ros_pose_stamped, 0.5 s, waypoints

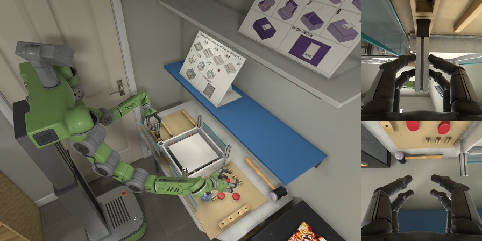R 642 -535 228, 87 0 -50, 0 100 0, 37, tips 18 -27 146, 18 27 146, -18 27 146, -18 -27 147. L 506 89 133, 0 -85 -53, 100 0 0, 20, tips 18 19 146, 18 -18 146, -18 -18 146, -18 18 146. Base. Camera 113 -908 1240, 36 61 -70, 86 -51 0
right_pose: {position: {x: 0.6421, y: -0.5348, z: 0.2280}, orientation: {x: 0.000, y: 0.866, z: 0.001, w: 0.500}}
right_gripper: {position: 0.0374}
right_thumb: {thumb_x: 0.0184, thumb_y: -0.0265, thumb_z: 0.1460}
right_index: {index_x: 0.0184, index_y: 0.0269, index_z: 0.1463}
right_middle: {middle_x: -0.0184, middle_y: 0.0272, middle_z: 0.1462}
right_ring: {ring_x: -0.0184, ring_y: -0.0267, ring_z: 0.1466}
left_pose: {position: {x: 0.5059, y: 0.0889, z: 0.1333}, orientation: {x: 0.618, y: 0.620, z: -0.342, w: 0.341}}
left_gripper: {position: 0.0201}
left_thumb: {thumb_x: 0.0182, thumb_y: 0.0186, thumb_z: 0.1458}
left_index: {index_x: 0.0184, index_y: -0.0175, index_z: 0.1459}
left_middle: {middle_x: -0.0184, middle_y: -0.0175, middle_z: 0.1463}
left_ring: {ring_x: -0.0184, ring_y: 0.0184, ring_z: 0.1461}
base: {forward: 0.0000, left: 0.0000, turn_left: 0.000}

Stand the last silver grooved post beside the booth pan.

right_pose: {position: {x: 0.6421, y: -0.5349, z: 0.2280}, orientation: {x: 0.000, y: 0.866, z: 0.001, w: 0.500}}
right_gripper: {position: 0.0375}
right_thumb: {thumb_x: 0.0184, thumb_y: -0.0270, thumb_z: 0.1460}
right_middle: {middle_x: -0.0184, middle_y: 0.0264, middle_z: 0.1461}
right_ring: {ring_x: -0.0184, ring_y: -0.0268, ring_z: 0.1465}
left_pose: {position: {x: 0.4959, y: 0.0580, z: 0.2065}, orientation: {x: 0.615, y: 0.620, z: -0.347, w: 0.343}}
left_gripper: {position: 0.0052}
left_thumb: {thumb_x: 0.0182, thumb_y: 0.0022, thumb_z: 0.1387}
left_index: {index_x: 0.0184, index_y: 0.0075, index_z: 0.1345}
left_middle: {middle_x: -0.0184, middle_y: 0.0077, middle_z: 0.1340}
left_ring: {ring_x: -0.0184, ring_y: -0.0080, ring_z: 0.1338}
base: {forward: -0.0002, left: 0.0001, turn_left: 0.000}
